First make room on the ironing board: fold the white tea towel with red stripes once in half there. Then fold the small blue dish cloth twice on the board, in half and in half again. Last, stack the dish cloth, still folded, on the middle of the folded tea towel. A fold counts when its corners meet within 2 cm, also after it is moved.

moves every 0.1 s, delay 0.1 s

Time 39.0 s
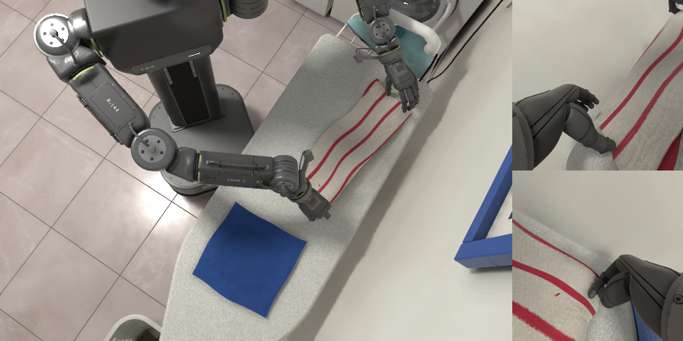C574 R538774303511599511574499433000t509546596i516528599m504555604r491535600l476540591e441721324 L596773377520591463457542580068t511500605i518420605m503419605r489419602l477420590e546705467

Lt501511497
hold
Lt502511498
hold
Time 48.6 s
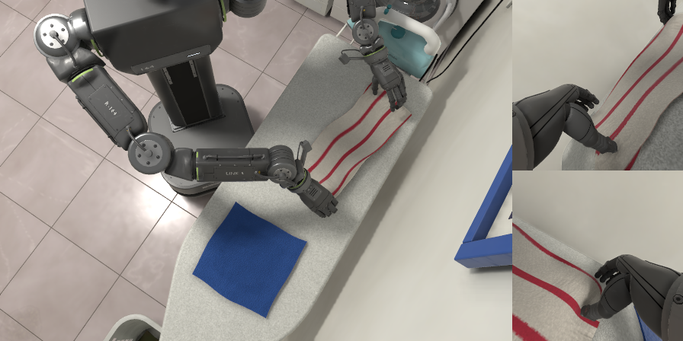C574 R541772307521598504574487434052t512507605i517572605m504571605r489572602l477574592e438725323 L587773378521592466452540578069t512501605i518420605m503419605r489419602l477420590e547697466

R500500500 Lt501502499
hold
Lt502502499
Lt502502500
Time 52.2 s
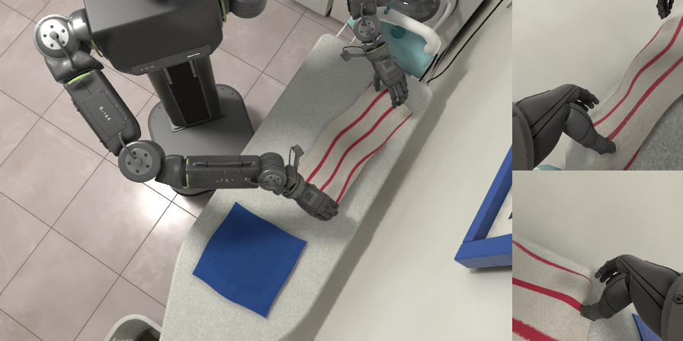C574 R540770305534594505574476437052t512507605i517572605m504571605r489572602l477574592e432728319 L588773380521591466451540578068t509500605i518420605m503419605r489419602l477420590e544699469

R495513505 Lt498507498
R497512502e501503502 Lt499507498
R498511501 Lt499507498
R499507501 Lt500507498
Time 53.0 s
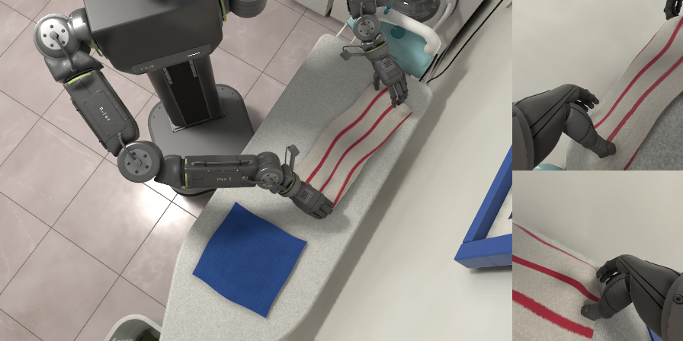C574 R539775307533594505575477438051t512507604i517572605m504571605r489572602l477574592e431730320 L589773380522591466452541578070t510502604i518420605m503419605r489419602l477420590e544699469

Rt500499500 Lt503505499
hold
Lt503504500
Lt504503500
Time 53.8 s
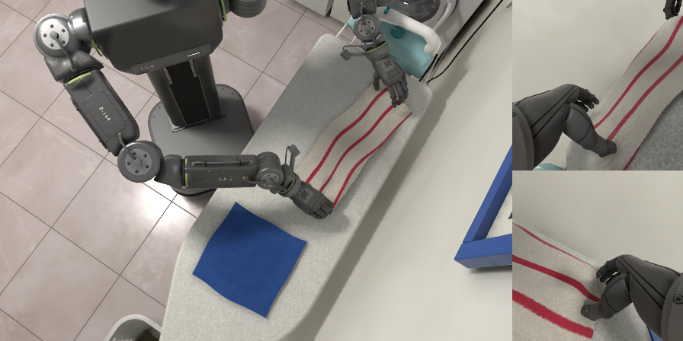C574 R539775307533594505575477438052t512507604i517572605m504572605r489572602l477574592e431730320 L589773381522591466452540578069t512501604i518420605m503419605r489419602l477420590e544699469

Lt505501500
hold
Lt505501500
hold
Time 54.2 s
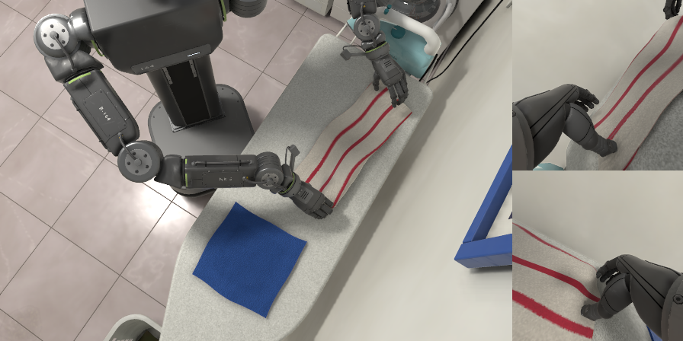C574 R539775307533594505575477438052t512507604i517572605m504572605r489572602l477574592e431730320 L589773381521591466452540578069t513501604i518420605m503419605r489419602l477420590e544699469

Lt504500500
hold
hold
Lt503500501
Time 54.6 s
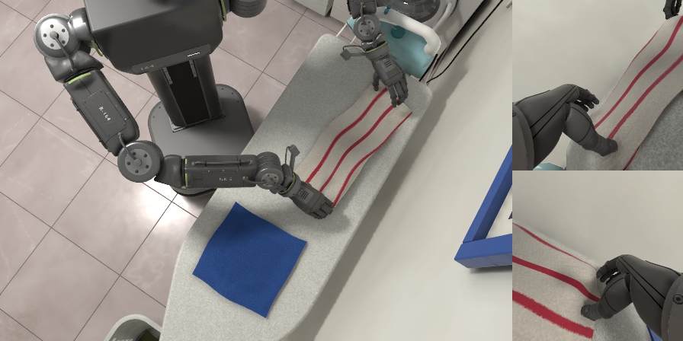C574 R539775307533594505575477438052t512507604i517572605m504572605r489572602l477574592e431730320 L589773381521592466452540578069t514501604i518420605m503419605r489419602l477420590e544699469

Lt503500501
R502502499
R504502497500500499500
R507501495501500498500
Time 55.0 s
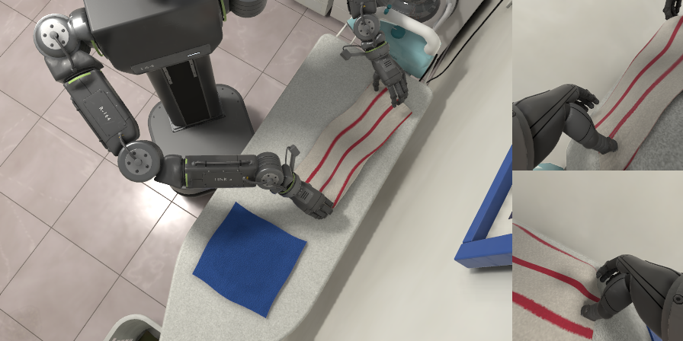C574 R539775306533594505575477438054t512505604i517572605m504572605r489572602l477574592e432729320 L589773381521591466452540578068t513500605i518420605m503419605r489419602l477420590e544699469

R508502494501500497500
R509502493501500497500
R510502493501500497500 Lt502501500
R510502493501500497500 Lt502502500
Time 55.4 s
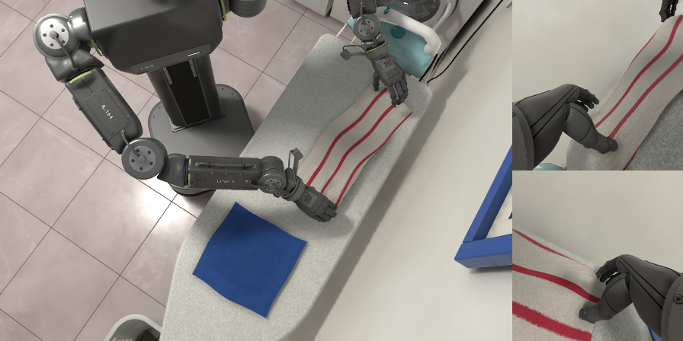C574 R542775305535593507575477438057t513503604i517572605m504572605r489572602l477574592e434729321 L589773381521591466452540578068t514500605i518420605m503419605r489419602l477420590e544699469

R510502492501500496500
R509502493
R508502494500500497500
R506502495 Lt501503500
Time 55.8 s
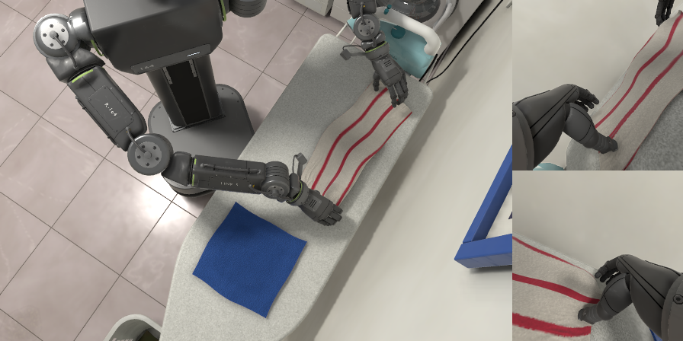C574 R545775302538592509574475438058t514501604i517572605m504572605r489572602l477574592e438728324 L589773381522591466452540578068t513500605i518420605m503419605r489419602l477420590e544699469

R503502497
hold
Lt501504499
hold
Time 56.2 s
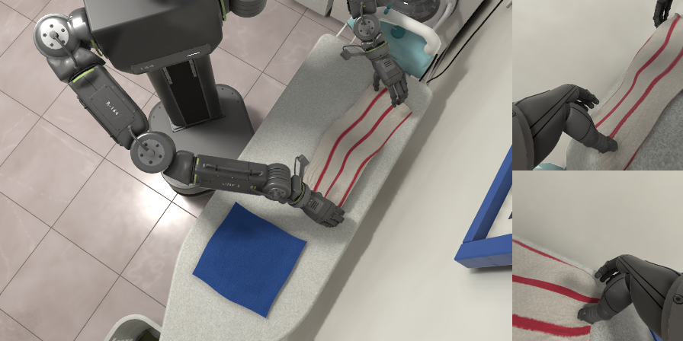C574 R546775301539592509574475437058t515501604i517572605m504572605r489572602l477574592e439728325 L589773381521591466452540578068t513500605i518420605m503419605r489419602l477420590e544699469

R500501499
R499495500 Lt501505499
R497488500
R493479499499499499500
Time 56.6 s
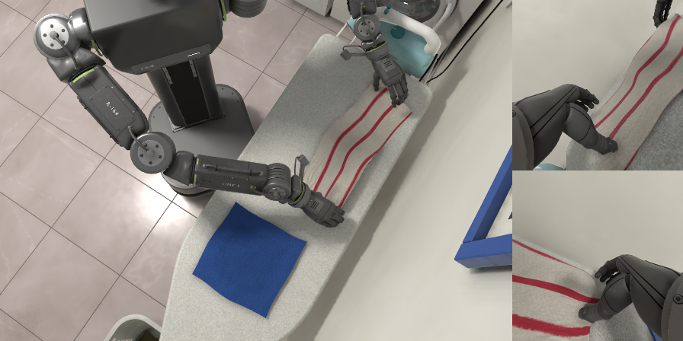C574 R546773301539592509574475438054t513505604i517572605m504572605r489572602l477574592e438728324 L589773380521592466452540578069t513501604i518420605m503419605r489419602l477420590e544698469

R487474498498499499500
R477480492496497499500e474493478
R467490486493495498500e465497475
R459501481492493498500e458501475
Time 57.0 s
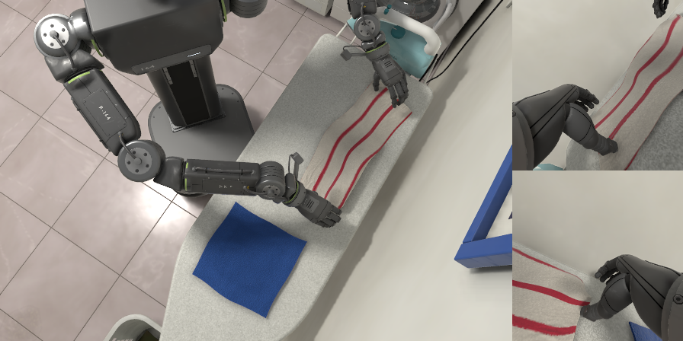C574 R539767299540592506575471441053t513506604i517572605m504572605r489572602l477574592e429726317 L589773381521592466452540578069t513501604i518420605m503419605r489419602l477420590e544698469

R455506478491493498500e455502477 Lt500504500
R454509478491493499500
R456510479491493499500 Lt501503500
R462509482492493499500
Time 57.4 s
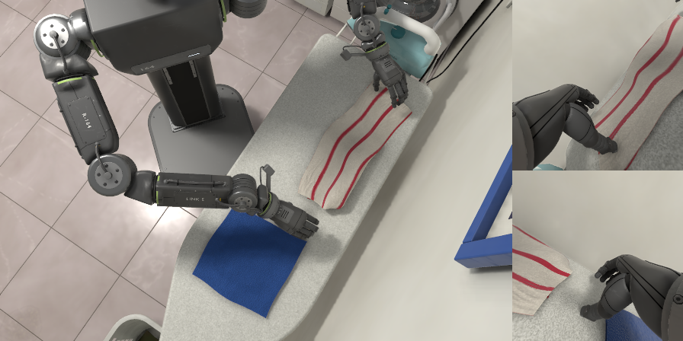C574 R524769291541591499579464451053t513506604i517572605m504572605r489572602l477574592e413727310 L589773380521592466452540578069t513501605i518420605m503419605r489419602l477420590e544699469

R470507486494495499500 Lt501504499
R481504491496497499500
hold
Lt501505499
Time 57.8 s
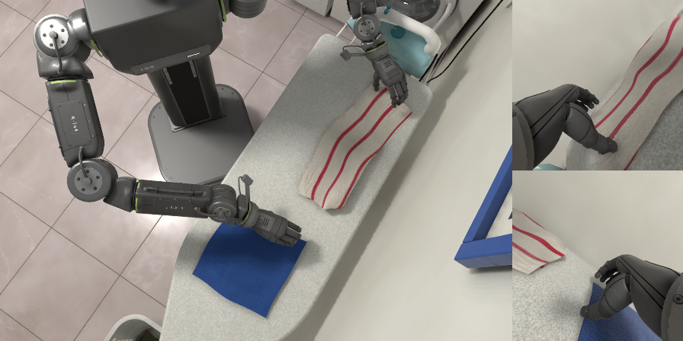C574 R516771288542591495581460457053t513506604i517572605m504572605r489572602l477574592e406728309 L589773380521592466452540578069t513501605i518420605m503419605r489419602l477420590e544699469

hold
hold
L498493500t500496500i500505500m500505500r500506500l500505502
L498484499t500489500i500511500m500511500r500511500
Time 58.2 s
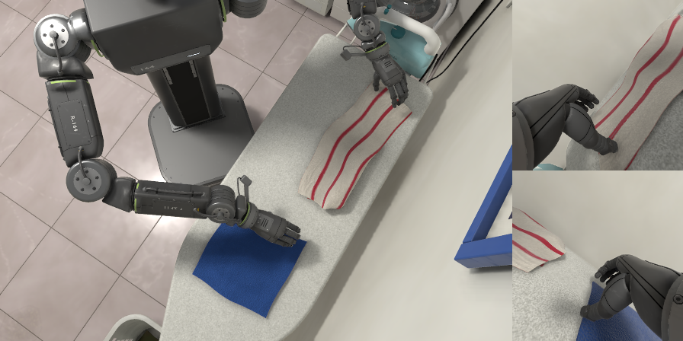C574 R516771287542591495581460457053t513506604i517572605m504572605r489572602l477574592e405728308 L589773381521592466452540578068t513501604i518421605m503420605r489421602l477421590e544698469

L498473496t500493500i500503500m500502500r500505500l500503501
R498499500 L496467492501501500500t501478498i500510500m500505500r500504500l500504500
R496499498 L490469479503502501500t499498500i500504500m500504500r500503500l500504500
R494499496 L483475465504504502500t499501500l499502500
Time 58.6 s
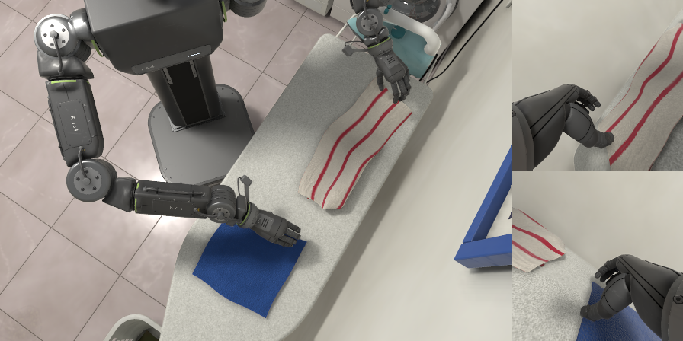C574 R516771287542591495581460457053t513506604i517572605m504572605r489572602l477574592e405728308 L588763378521592467452539579042t513484604i518432605m503428605r489429602l478430593e545688466

R493499495500499500500 L476485452506505502500m500503500r500502500l499500499
R493499494 L472493446507506503500t500502500l499498499
R492498494 L469498443507507503500l499497499
R492498494 L468499442507507504500
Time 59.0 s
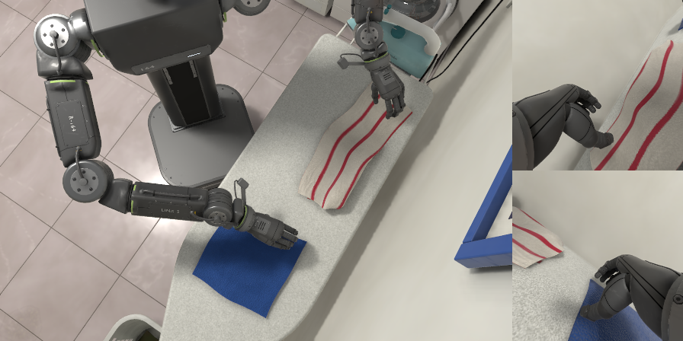C574 R514771285542591496581460458053t513506604i517572605m504572605r489572602l477574592e403726308 L578759360516595474457531585046t513490604i518431605m503431605r489431602l477432594e555677449

R491498494500499500500 L468499442507507504500
R492498494 L468499443507507504500e524508450
R492498494 L469498443507507503500
R492498494 L470498444507507503500e520524455
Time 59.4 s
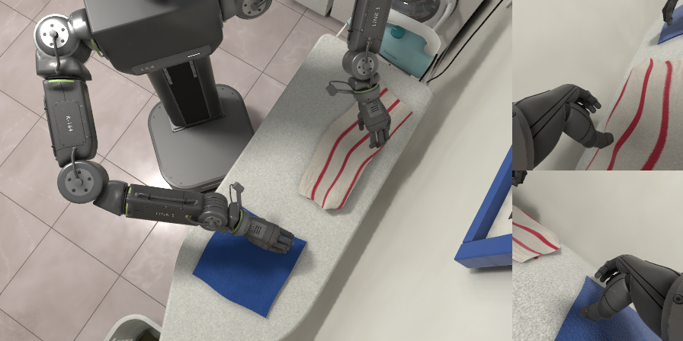C574 R511771283542591496582460459053t513506604i517572605m504572605r489572602l477574592e402724307 L567760341510598482463520591046t513490604i518431605m503431605r489431602l477432594e563679431

R492499495500499500500 L472497447506506503500e516520454
R492499495 L474497450506506503500e508500443
R492499495 L473497448506506503500e498480430
R492498494 L470498444506507504500e488470420
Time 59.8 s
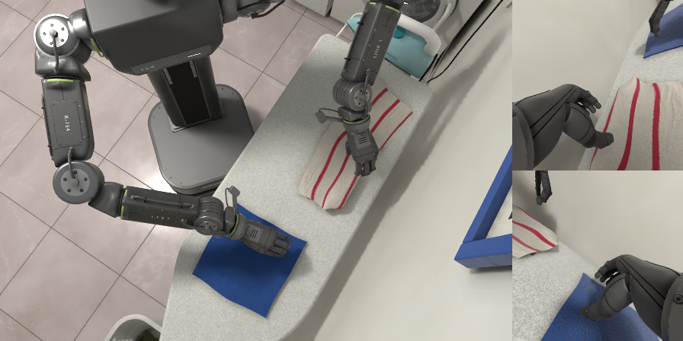C574 R509771281542591496582460459053t513506604i517572605m504572605r489572602l477574592e400722306 L558759323506599491469510594046t513490604i518431605m503431605r489431602l477432594e566680412

R492498494500499500500 L468500442506507504500e480471418
R492498494 L469502444505507504500e474477422
R493499496 L474508454504505503500e476489436
R495499498 L481515467503504502500
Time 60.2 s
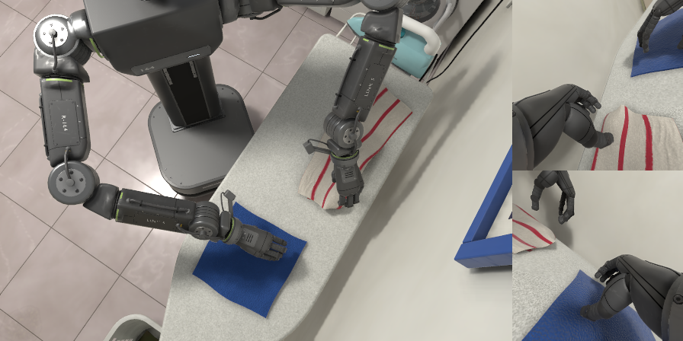C574 R506771278542591497583460460053t513506604i517572605m504572605r489572602l477574592e399720305 L547761305501600499476501597046t513490604i518431605m503431605r489431602l477432594e557671386

L489519481
L496520491
L499519497
L500518500
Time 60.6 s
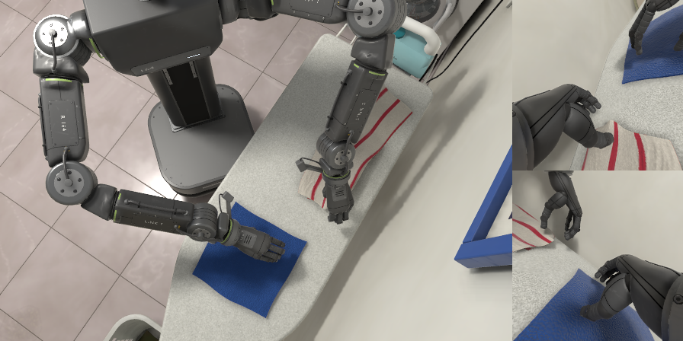C574 R506770278542591497583461460053t513506604i517572605m504572605r489572602l477574592e398719305 L544768300500600501477499597046t513490604i518431605m503431605r489431602l477432594e555676378

L499517501
L499515501
L499511501
hold
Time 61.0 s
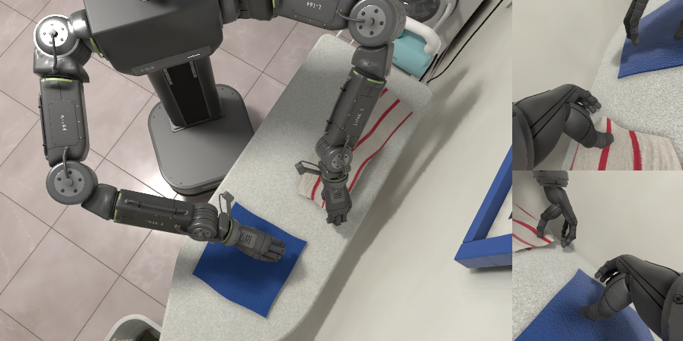C574 R506770278542591497583461460053t513506604i517572605m504572605r489572602l477574592e398719305 L544774300500600500478500597046t513490604i518431605m503431605r489431602l477432594e556680377

hold
hold
hold
hold
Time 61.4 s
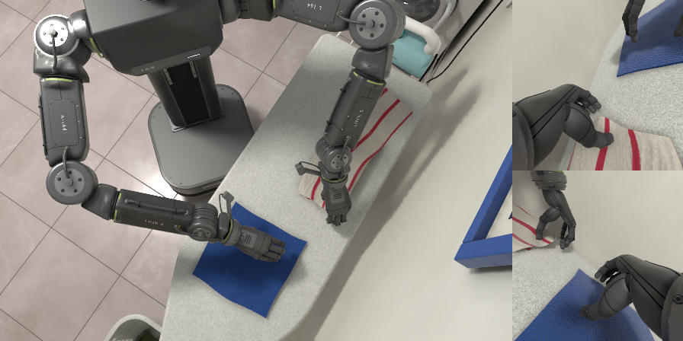C574 R506770278542591497583461460053t513506604i517572605m504572605r489572602l477574592e398719305 L544775300500600500477500597046t513490604i518431605m503431605r489431602l477432594e557681377

hold
R498499502
hold
hold
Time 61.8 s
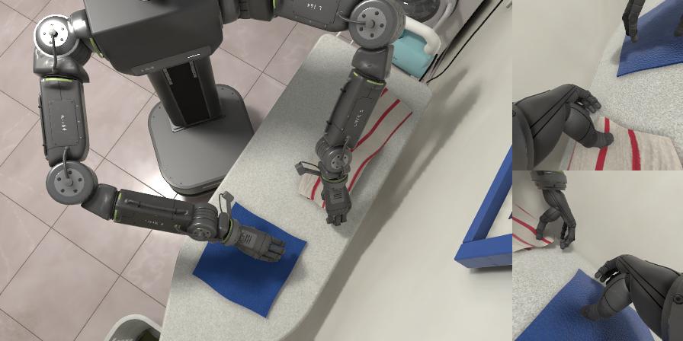C574 R506770278542591497583461460053t513506604i517572605m504572605r489572602l477574592e398719305 L544775300500600500477500597046t513490604i518431605m503431605r489431602l477432594e557681377

hold
Lt501493500i500508500m500508500
Lt502480500i501509502m499510502
Lt503475499i501511501m499512501
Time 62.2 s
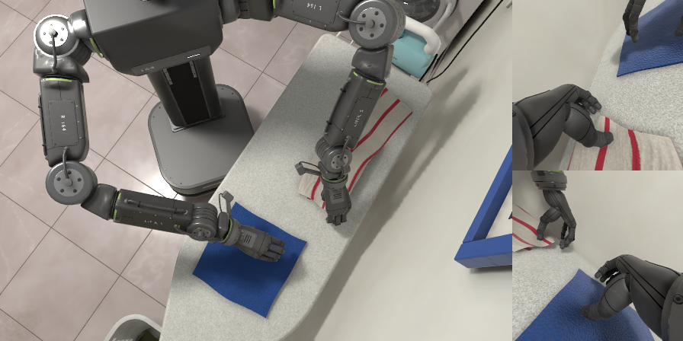C574 R506770278542591497583461460053t513506604i517572605m504572605r489572602l477574592e398719305 L544775300500600500477500597033t514483605i518437606m503437606r489431602l477432593e557681377

Li500513499m500513499l500497499
Li499515497m501515497
Li499514496m501513496
Li499509498
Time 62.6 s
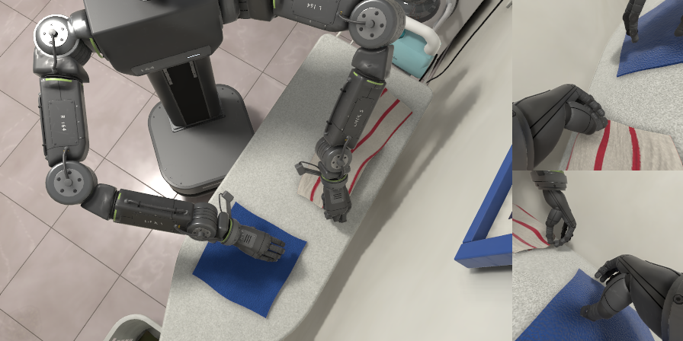C574 R506770278542591497583461460053t513506604i517572605m504572605r489572602l477574592e398719305 L544775300500600500477500597000t516465604i518452605m503452605r489431602l478432593e557681377

Ll499497499
Li500503499l499497499
Ll499497499
hold
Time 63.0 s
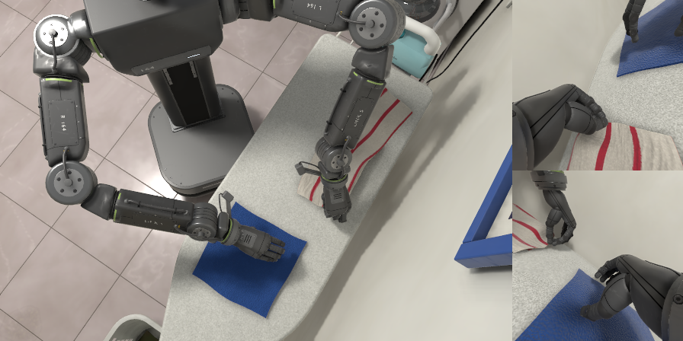C574 R506770278542591497583461460053t513506604i517572605m504572605r489572602l477574592e398719305 L544775300500600500477500597000t516466604i518456604m504458602r489431602l478432593e557681377

hold
L498494499500498500500
L497489498500497500500
L496484496500495500500l499497499
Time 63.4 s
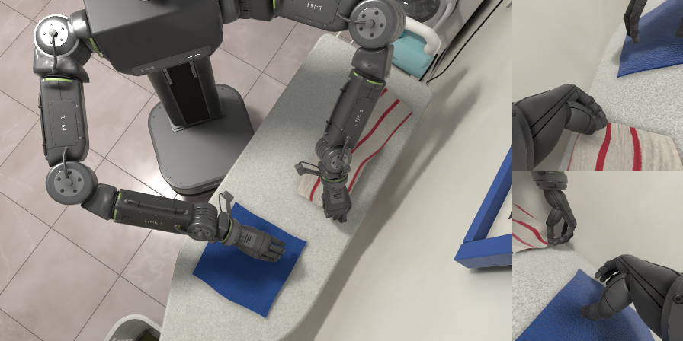C574 R506770278542591497583461460053t513506604i517572605m504572605r489572602l477574592e398719305 L544773300500600500476500597000t516466604i518456604m504458602r489431602l478432593e556680377

L496481496500495500500l499497499
L496480496500494500500l499497499
L496479496500494500500l499497499
L496480496500494500500l499497499
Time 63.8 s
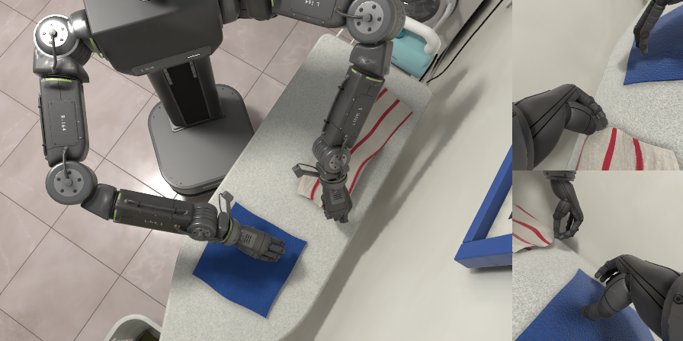C574 R506770278542591497583461460053t513506604i517572605m504572605r489572602l477574592e398719305 L543767298500600500469500595000t516466604i518456604m504458602r489431602l477432594e555676377

L496480496500494499500
L496481496500494499500l500497499
L496484497500494500500e497494498
L497489498e499498499
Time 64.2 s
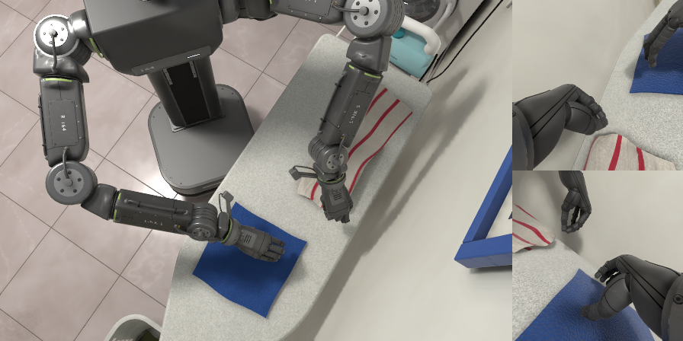C574 R506770278542591497583461460053t513506604i517572605m504572605r489572602l477574592e398719305 L542760296500600500462500593000t516466604i518456604m504458602r489431602l478432593e553672376

Ll499497499e500501499
Ll499497499
Ll499497499
Ll499497499
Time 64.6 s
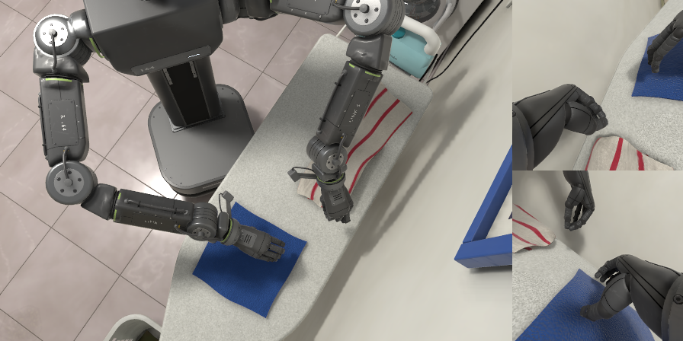C574 R506770278542591497583461460053t513506604i517572605m504572605r489572602l477574592e398719305 L542759296500600500461500592000t516466604i518456604m504458602r489431602l478432593e553672377

Lt497506500i500494501m500492503r500513501l499512499
L499500501500503499500t497512500i500488501m500486503r500511500l499509499
L498501502501507499500t498516500i500484501m500482502r500504500l500503498
L498503503502512500500t499515501i500485501m500485501r500495499l501494499
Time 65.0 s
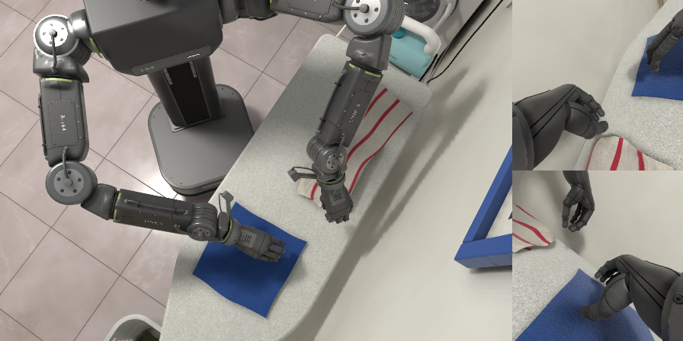C574 R506770278542591497583461460053t513506604i517572605m504572605r489572602l477574592e398719305 L541759296500600501464500593019t513476604i518445605m504445605r489440602l477441593e553672377

L497505504502517500500t500510500l500492499
L497506505503520500500r500497500e503503502
L497507506503522500500t500502500e504506502
L498507506503522500500e503506501
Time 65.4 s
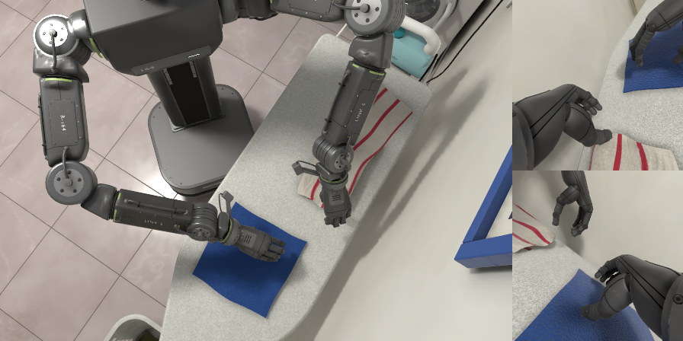C574 R506770278542591497583461460053t513506604i517572605m504572605r489572602l477574592e398719305 L541762298501600504486496599037t513486604i518436606m504436606r489435602l477433592e554672378

L497507506503522500500e503506500
L497506505503523499500
L496506505503523499500
L496507505503523500500
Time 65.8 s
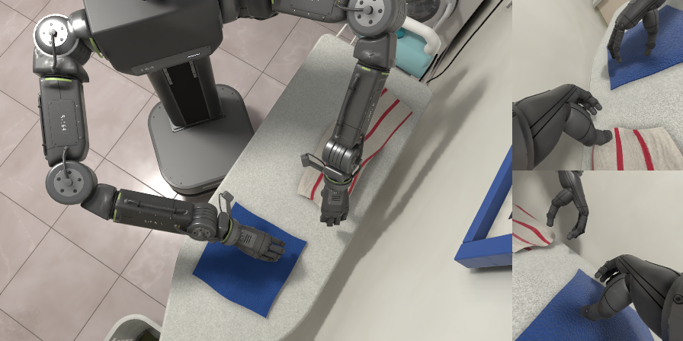C574 R506770278542591497583461460053t513506604i517572605m504572605r489572602l477574592e398719305 L540764299503600507513492599038t513486605i518436606m504436606r489435602l477433592e556675379

L497507506503523500500
L497507506503523500500
L497507506503523500500e506522500
L497507506503521500500e501512496
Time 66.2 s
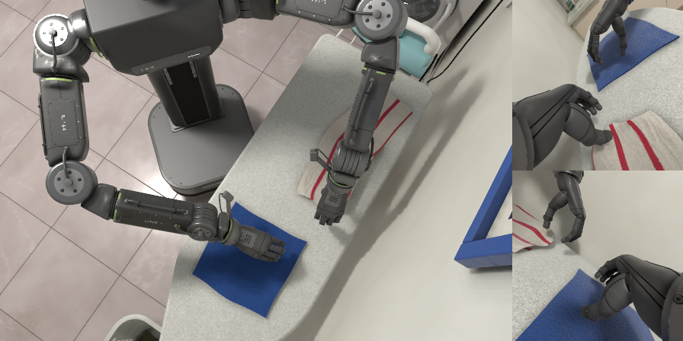C574 R506770278542591497583461460053t513506604i517572605m504572605r489572602l477574592e398719305 L540767301505599510539488592038t513486605i518436606m504436606r489435602l477433592e560684381

L497508505502519500500e497505490
L497510505502513499500e495500489
L499513504501508499500e495501488
L500514504e495500490
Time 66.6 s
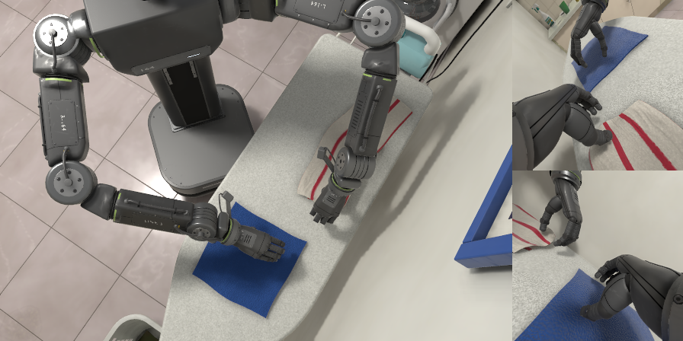C574 R506770278542591497583461460053t513506604i517572605m504572605r489572602l477574592e398719305 L539771303508599512554486583038t513486605i518436606m504436606r489435602l477433592e559685378

L501513504e495500490
L501512504e495499491
L500510503e495499491
Le497501493
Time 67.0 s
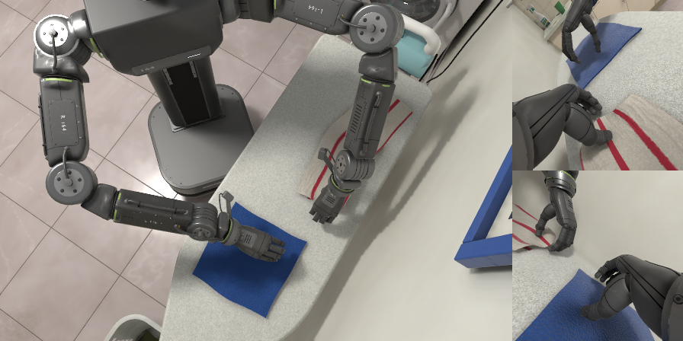C574 R506770278542591497583461460053t513506604i517572605m504572605r489572602l477574592e398719305 L540776304508599512555486582038t513486605i518436606m504436606r489435602l477433592e557684376

hold
L499500501
hold
hold
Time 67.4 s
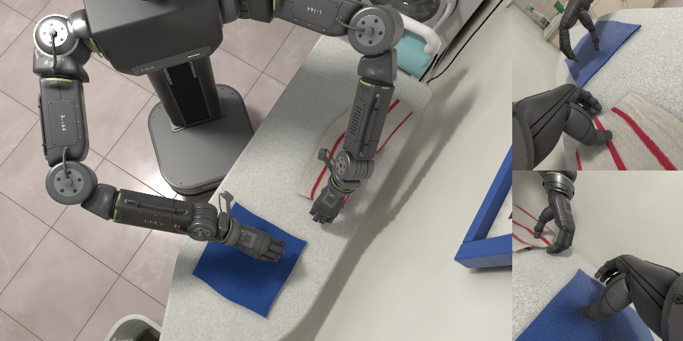C574 R506770278542591497583461460053t513506604i517572605m504572605r489572602l477574592e398719305 L540776304508599512555486582038t513486605i518436606m504436606r489435602l477433592e557684375

L499499500502500499500
L499498500504500497500
L499497499508500495500
L499496498510500493500e487495481
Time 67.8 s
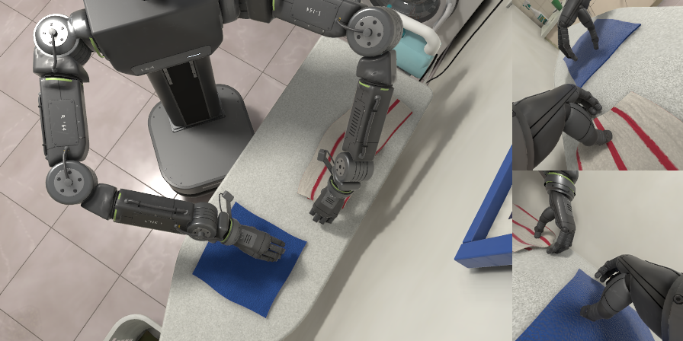C574 R506770278542591497583461460053t513506604i517572605m504572605r489572602l477574592e398719305 L541776304511598516555481581038t513486605i518436606m504436606r489435602l477433592e555683373

L499496497512500493500e487498481
L499496497512500492500
L499496498510500493500
L499497499507500495500
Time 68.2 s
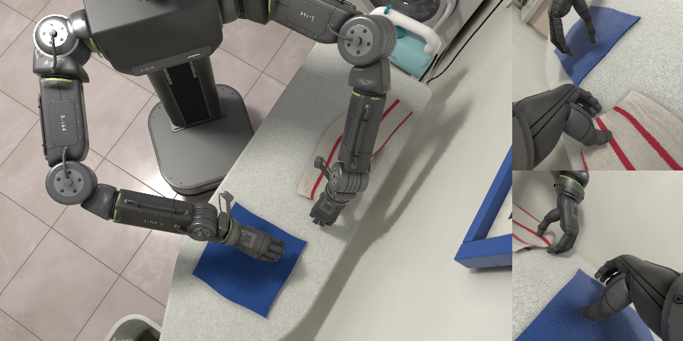C574 R506770278542591497583461460053t513506604i517572605m504572605r489572602l477574592e398719305 L541775303519594528553467578038t513486605i518436606m504436606r489435602l477433592e551682368

L499498500504500497500
hold
hold
hold
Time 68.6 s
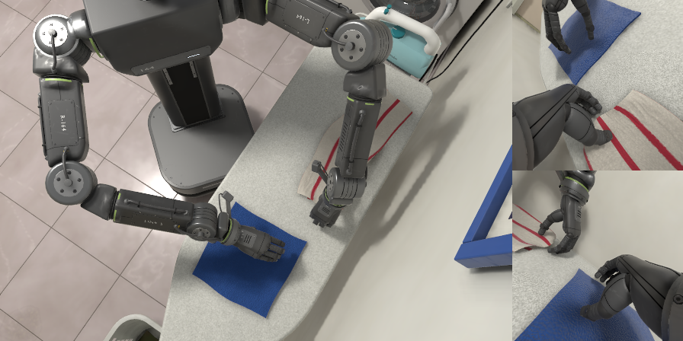C574 R506770278542591497583461460053t513506604i517572605m504572605r489572602l477574592e398719305 L541775303522592532551461576038t513486605i518436606m504436606r489435602l477433592e548680365

L498493501498499501500
L497487501496498503500e509501511
L495483505492497505500e515498522
L493483511489495506500e518496529
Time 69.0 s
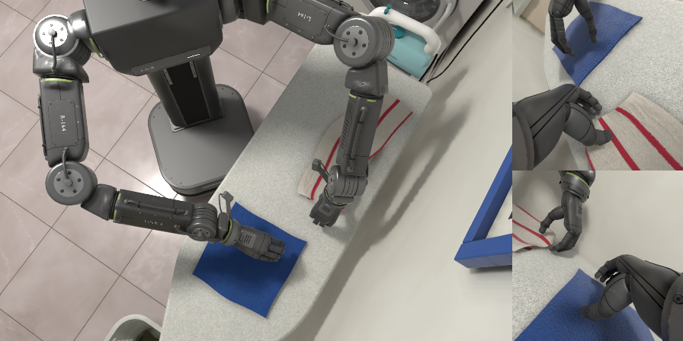C574 R506770278542591497583461460053t513506604i517572605m504572605r489572602l477574592e398719305 L540772303519594529551466579038t513486605i518436606m504436606r489435602l477433592e551680368

L489489518487494506500
L484496524486493507500
L481501527485493508500
L481503528485493508500
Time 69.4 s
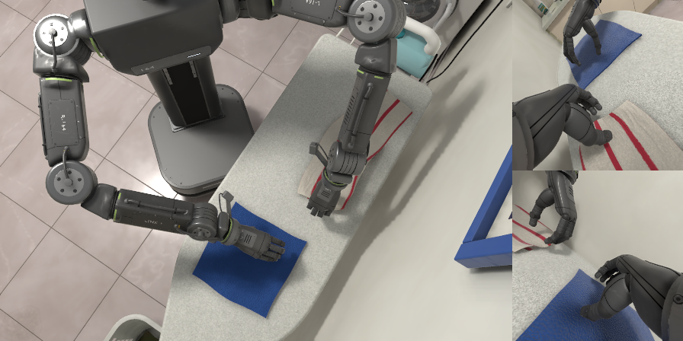C574 R506770278542591497583461460053t513506604i517572605m504572605r489572602l477574592e398719305 L537769308510598516547481586038t513486605i518436606m504436606r489435602l477433592e555677377

L482505525487494507500
L485507521489495506500
L489510514493497504500
L493511509
